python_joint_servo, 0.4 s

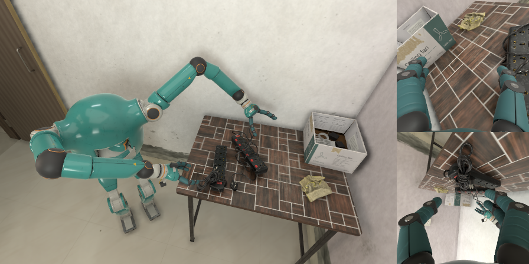R joints 145 26 -112 97 43 -4 -22, 455 265 155, 12 81 -57, -99 7 -12, 80, tips 0 -49 146, 12 48 146, -12 48 147. L joints 44 132 -90 86 -107 -36 -59, 370 790 152, 79 28 -55, 4 -91 -40, 126, tips 0 75 145, 12 -74 146, -12 -74 146. Torso joints 355. Camera 977 -9 972, -63 37 -68, 51 86 0
right.servo_j([2.528, 0.461, -1.946, 1.698, 0.746, -0.076, -0.378])
right.gripper.move(0.080)
right.move_thumb(0.000, -0.049, 0.146)
right.move_index(0.012, 0.048, 0.146)
right.move_middle(-0.012, 0.048, 0.147)
left.servo_j([0.762, 2.304, -1.564, 1.497, -1.869, -0.629, -1.038])
left.gripper.move(0.126)
left.move_thumb(0.000, 0.075, 0.145)
left.move_index(0.012, -0.074, 0.146)
left.move_middle(-0.012, -0.074, 0.146)
torso.move(0.355)

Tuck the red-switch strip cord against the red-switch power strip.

right.servo_j([2.467, 0.519, -1.823, 1.798, 0.772, -0.307, -0.282])
right.move_thumb(0.000, -0.050, 0.146)
left.servo_j([0.753, 2.349, -1.563, 1.526, -1.928, -0.775, -0.952])
left.move_thumb(0.000, 0.076, 0.145)
